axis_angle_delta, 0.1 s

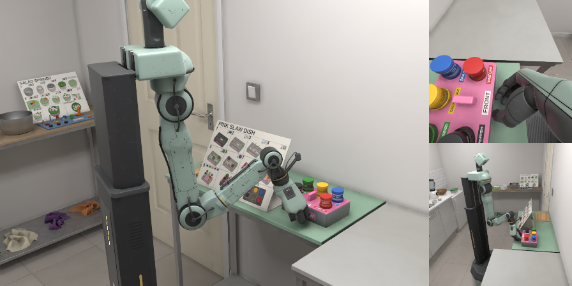R 513 -94 34, 42 42 -80, 0 -89 -47, 22, tips 18 35 148, 31 78 150, 8 76 150, -13 48 79. Base. Camera -447 -1449 891, 39 86 -33, 90 -43 -4

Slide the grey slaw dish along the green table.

position: 0.3 0.0 0.1; rotation: 0.06 -1.00 0.04 0.3; gripper: 2.3; thumb: 0.3 -0.1 0.0; index: 0.0 -0.2 0.0; middle: 0.0 0.0 0.0; ring: 0.0 0.0 0.0
base: 0.0 0.0 0.0
